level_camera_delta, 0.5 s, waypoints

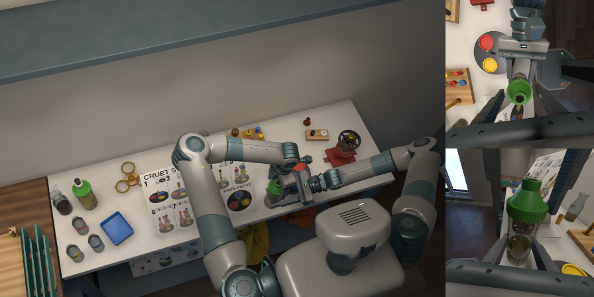R 264 1626 692, -88 45 -12, -14 0 99, 60. L 272 1524 694, 0 100 0, 35 0 -94, 84. Base. Camera 1678, 4 87 49, 100 -4 0

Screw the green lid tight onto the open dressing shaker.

R500500500500500500490 L500500499500361500500 B500500500
